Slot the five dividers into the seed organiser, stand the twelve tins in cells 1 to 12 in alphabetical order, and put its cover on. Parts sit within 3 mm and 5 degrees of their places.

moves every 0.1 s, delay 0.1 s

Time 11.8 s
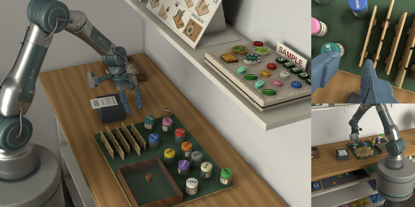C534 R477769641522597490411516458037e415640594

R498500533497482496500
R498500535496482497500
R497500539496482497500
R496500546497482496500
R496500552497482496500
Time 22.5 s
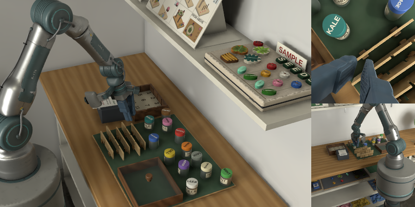C534 R476779638524597498451510413012e418642595

R483499477502518507500
R484499478502518507500
R484500479502518507500
R485499479503518507500
R485500480503518507500
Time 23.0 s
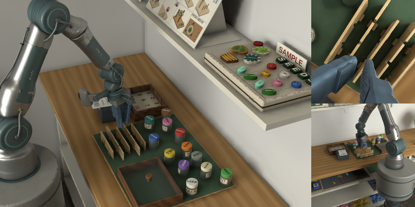C534 R468779626511599497424506435012e417639590

R487501482502518506500
R488504484502515506500
R489506486502512505500
R491508489501507503500
R494510493
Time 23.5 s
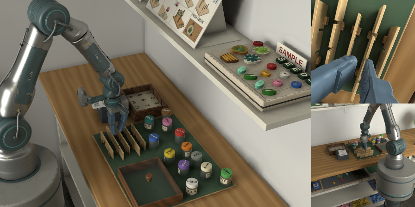C534 R462781618500600500409500458012e418638585

R496507496
hold
hold
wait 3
R499499501
R498499501
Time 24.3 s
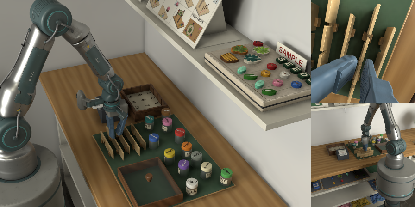C534 R461784616499600499409499459012e419639585

hold
hold
hold
R498504500
R497511499500500499500
R498518499
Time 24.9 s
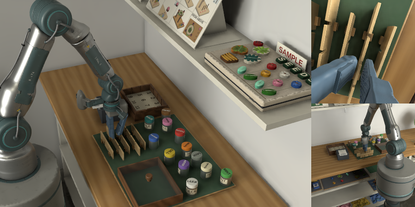C534 R460784617499600499409499459012e420639586

R499520500
R500518500
R501512500
R501505500
hold
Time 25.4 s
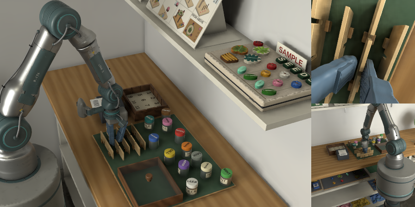C534 R461794617500600499409500459012e426644591

hold
R499499500500500500488
R499499500
hold
hold
hold
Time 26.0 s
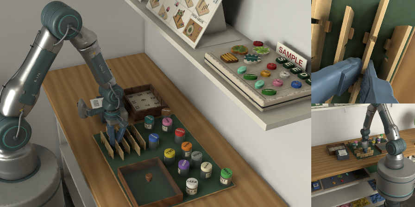C534 R461794617500600499409500459004e426644591

hold
R499492499
R499484499
R498472499
R499463501
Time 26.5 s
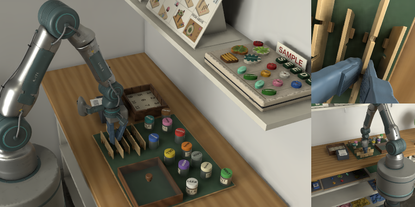C534 R461790617500600499409500459004e424643589

R500458505
R502461512
R507474528
R513488544500501500500
R515497552
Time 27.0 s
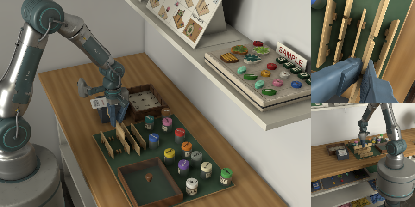C534 R463773625500600499409500459004e414636584

R514499553501501500500
R514498552
R514498552501501500500
R514499553
R514499553
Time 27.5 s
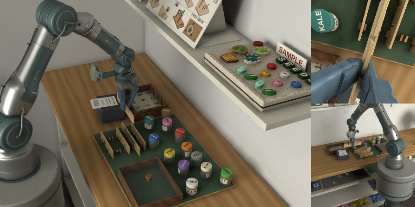C534 R471773653499600498408498461004e421645599

R515499553501501499500
R515499552
R514499552
R514500551501501500500
R513505545
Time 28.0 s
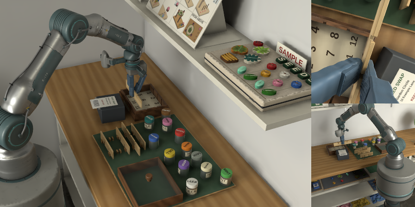C534 R479773681499600498408498462004e427660615

R510511536
R506514522501500499500
R502512510
R500506502
hold
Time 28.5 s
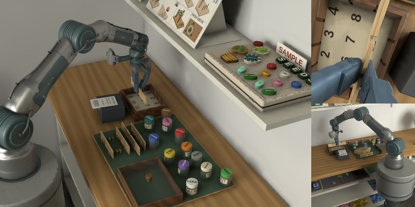C534 R483779695499600498407499463004e431675625

R499499499
hold
R499500499
R499504499498500500500
R499509498497499500500
R499510499497499499500
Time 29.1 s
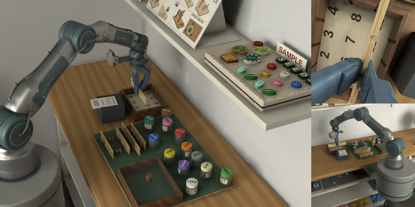C534 R483780695499600498407498463004e431676626

R500509499
R499507500
R499506499
R499504500501500500500
R499502500
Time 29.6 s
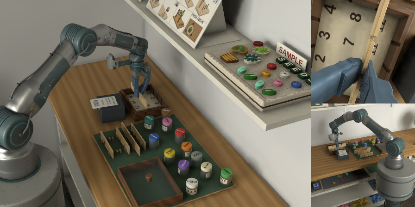C534 R483785695500600495408498462004e432679628

R499503500501500501500
R499505500502500501500
R499509499502500501500
R499510499502500500500
R499512499
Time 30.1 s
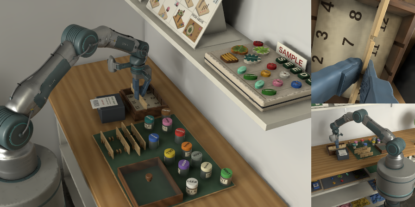C534 R483789695499600498408498462004e433680627

R499510499501500500500
R499507499
R499504500
hold
hold
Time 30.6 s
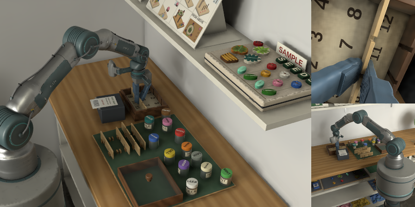C534 R483794695498600499408498462004e434682628

R499501500500500500510
R499501499500500500506
hold
hold
R499499500
hold
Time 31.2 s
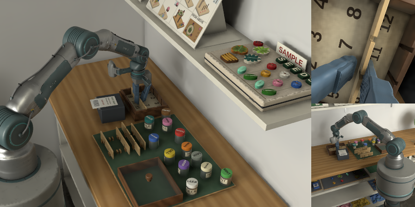C534 R483794695498600499408498462012e434683628

R499496499
R498491499
R498480498
R498469499
R498465491
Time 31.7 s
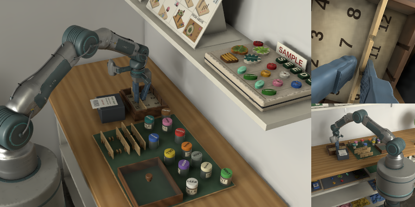C534 R483791695498600499408498462012e433680627

R496471477
R495480463
R495490454500499500500
R495497449
R494499447
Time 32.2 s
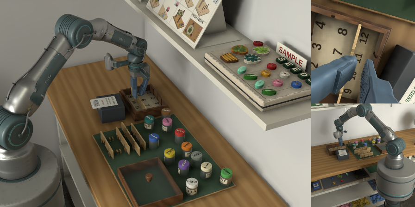C534 R481779682499600500408499461012e430665617

R494499447
R494499447500499500500
R494499447
R494498447499499499500
R494499448
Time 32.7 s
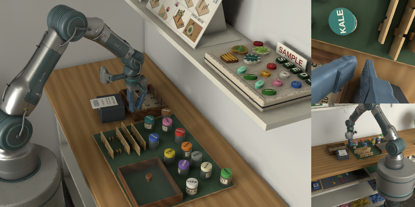C534 R479779654499600501408499460012e428651602

R493499448
R494502451
R495506458
R496510470499499500500
R497511483
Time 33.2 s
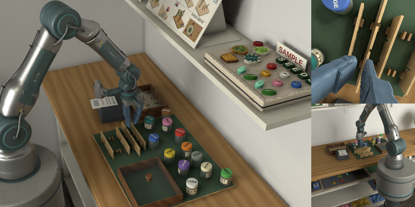C534 R477780628500600500409500460012e426644590

R498508493
hold
hold
hold
hold
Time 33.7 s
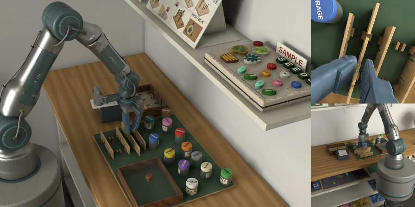C534 R476784624500600500409500459012e427644589

hold
R499505500
R499511500
R499518500
R499521500
R500519501
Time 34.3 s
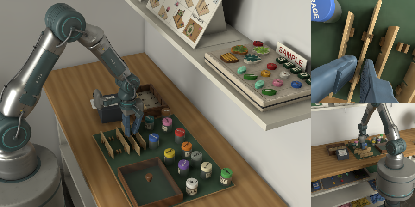C534 R476788624500600499409499459012e430647591

R501512501
R501505500
hold
hold
R499498500500500499488
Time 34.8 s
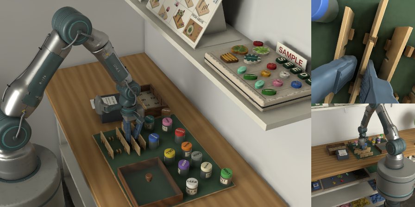C534 R477795624500600499409499459012e434650593

hold
hold
hold
hold
hold
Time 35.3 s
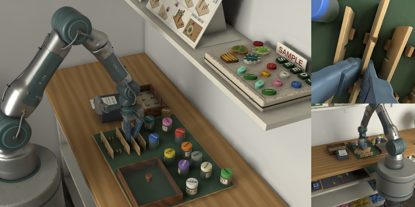C534 R477794624500600499409500459004e433650594

hold
R498493500
R498485500
R498473499
R499464499
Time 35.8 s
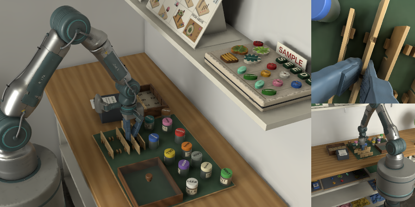C534 R477792624501600499409500459004e432649593

R500459503
R501460510
R505472525
R509486540500501501500
R511496550
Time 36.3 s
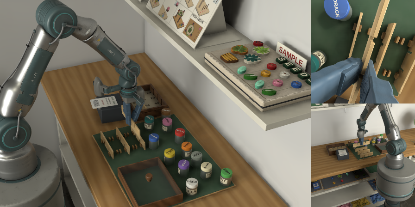C534 R478774629501600500409500459004e423642588

R512499552
R511499552501501499500
R511498552
R511498552
R511498551501501500500
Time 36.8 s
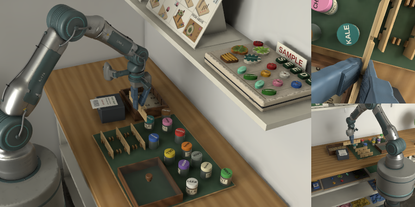C534 R484773656500600499408499460004e429652603

R511499551
R512499552
R512499551
R511500550501501499500
R509506543
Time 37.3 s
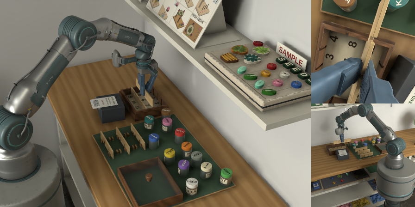C534 R491773684499600499408498461004e434669618

R507512535
R504514520
R502511508
R500505501
R499501499500500500500
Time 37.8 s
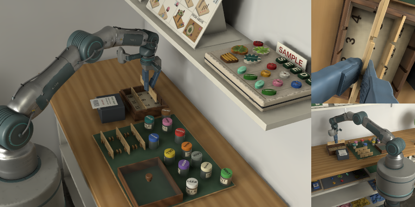C534 R494779699500600499407499462004e437686628

hold
hold
R499503499498500499500
R498507499495500499500
R498510500
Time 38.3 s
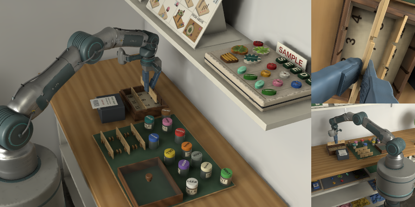C534 R495780699500600498407499462004e438688628

R499509500
R499507498
R499506498
R499504500
R498502501
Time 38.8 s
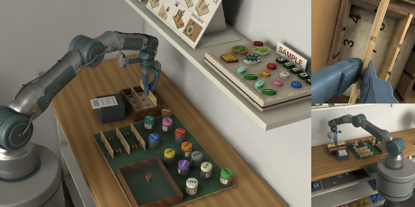C534 R494785699500600494407498462004e438692630

R498502500501500500500
R498505499502500501500
R499509499503500501500
R499511499503500501500
R499511499
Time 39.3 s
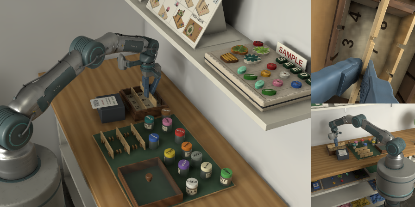C534 R494789700499600497408498462004e439693630

R499510499
R499507499
R499504499
hold
R498500499
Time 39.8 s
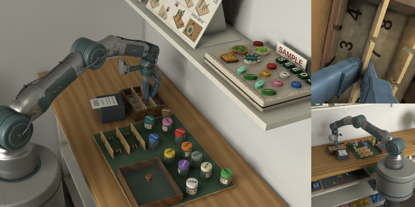C534 R494794699499600498408498462004e439695630

hold
hold
R499500499500500500510
R499500499500500500506
hold
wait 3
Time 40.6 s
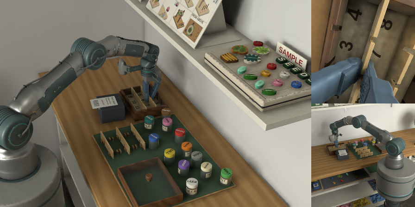C534 R494794699499600498408498462004e439695630

hold
hold
R499497499
R498492499
R497485499
R497474499
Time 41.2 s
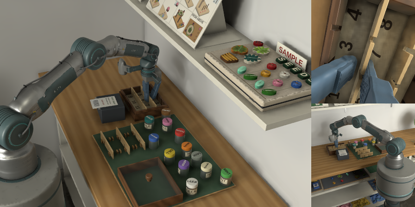C534 R494793699499600498408498462012e439694630

R497466496
R492467485
R485476471
R479486459
R476494454500499500500
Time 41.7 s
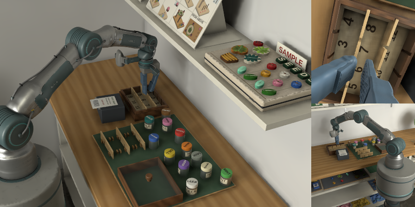C534 R491780694499600499408498462012e436679625

R475499452
R475499452
R476499451
R476499451499499500500
R475499452
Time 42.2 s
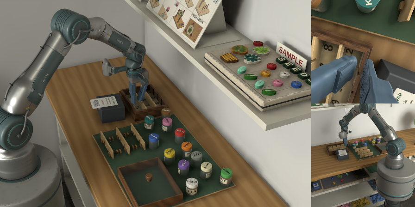C534 R479779669499600499408499461012e428657611

R475499452
R475499452500500500500
R476499452
R475499452
R476499452499499500500
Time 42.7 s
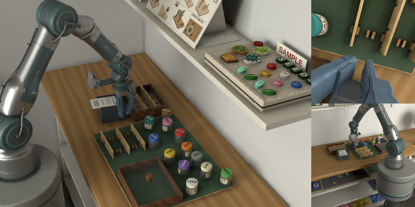C534 R467779644500600500408500460012e420644597

R476499452
R476500453
R478505458
R482509465
R489511478500499500500
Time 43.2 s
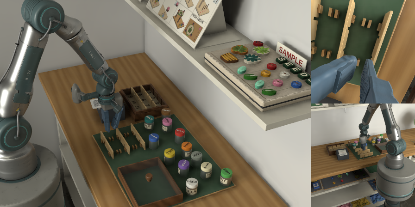C534 R455779619501600500409501459012e413636584

R494511489
hold
hold
R499499500
hold
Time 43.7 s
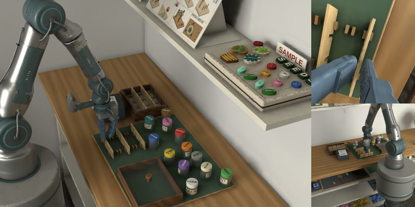C534 R452784613501600500409501459012e415636583

R499500499
R499504499
R499510498
R499517499
R499520499
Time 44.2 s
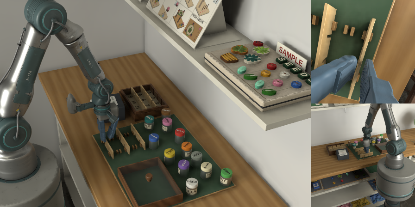C534 R452786613501600500409501459012e417637585

R500517500
R501512500500500500500
R501505500
hold
hold
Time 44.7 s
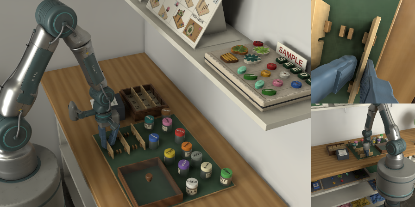C534 R453794613500600500409500459012e423642589

R499499500500500500488
hold
hold
hold
hold
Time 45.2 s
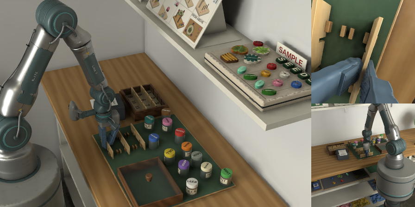C534 R453794613500600500409500459004e423642589

hold
R499492499
R499485499
R498472499
R499463500
R500458504500501500500
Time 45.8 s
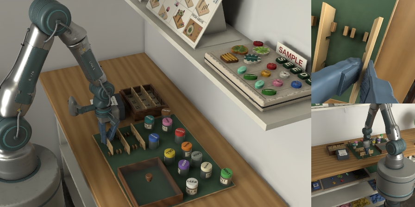C534 R453786613500600500409500458004e418638586

R502462509499504500500
R505474519499509500500
R509487529500515500500
R511496536501518500500
R512499538501519500500
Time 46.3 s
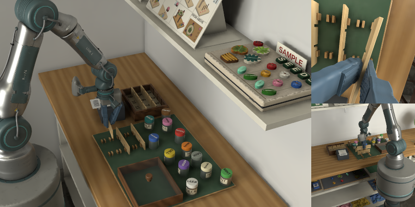C534 R456773623500600499403500474004e410634582

R512499538501519500500
R512499539501519500500
R512499539501518500500
R512499538501518500500
R512498538501519499500
